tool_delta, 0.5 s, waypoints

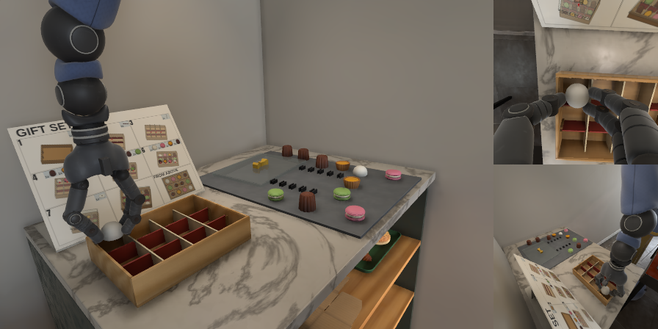R -291 290 547, -1 100 0, 70 0 71, 33, tips 0 -28 176, 15 31 178, -15 24 177. Base. Camera 1225, -2 30 95, 100 6 0

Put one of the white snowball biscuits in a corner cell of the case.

R500500485500500500553t500467499i500520500m500526501 B500500500
